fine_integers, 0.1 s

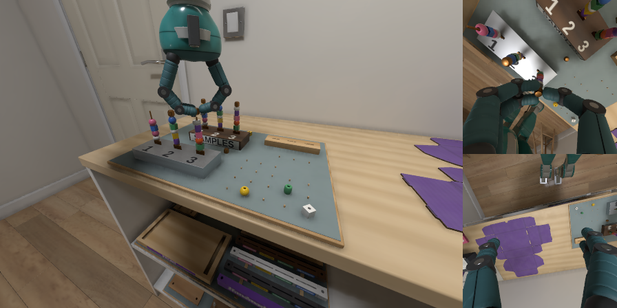R 371 -172 388, 0 0 -100, 0 100 0, 126, tips 0 -75 146, 12 74 147, -12 74 147. L 379 263 117, -3 2 -100, 78 -63 -4, 3, tips 0 12 129, 12 -8 130, -12 -9 131. Base. Head 34 29. Camera 178 51 191, 73 49 -48, 56 -83 0
37064,-17174,38759,-22,-31380,0,12610,0,-7491,14557,1151,7366,14673,-1151,7366,14673,37943,26270,11695,-28102,-13389,357,339,0,1207,12939,1152,-816,13029,-1151,-869,13072,0,0,0,5928,5037

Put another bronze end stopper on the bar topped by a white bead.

37058,-17171,38753,-22,-31380,-3,12610,0,-7487,14560,1152,7360,14675,-1151,7360,14675,37954,26238,11523,-28108,-13389,325,139,0,1151,12880,1151,-793,13044,-1152,-756,13014,3,2,0,5927,5030
